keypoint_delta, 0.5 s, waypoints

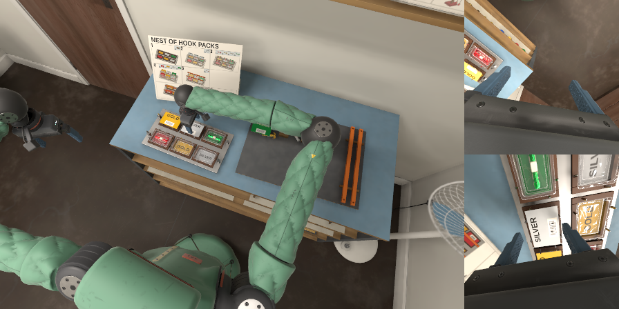R -162 924 526, 0 100 1, -33 1 -95, 74. L -571 709 333, 0 100 0, -98 0 -17, 110. Base. Camera 1000, 2 93 37, 100 -2 0

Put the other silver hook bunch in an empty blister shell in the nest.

R618474494459500458539499542 L501500500 B500500500
